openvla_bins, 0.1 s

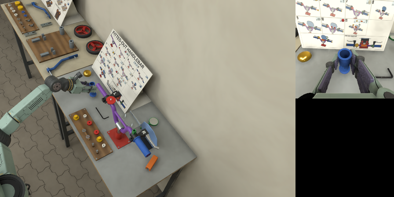R -320 -69 1510, 62 2 78, 57 67 -48, 30. Base. Camera 1263, 14 -61 -78

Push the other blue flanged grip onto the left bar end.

129 122 121 111 140 112 0 128 128 128
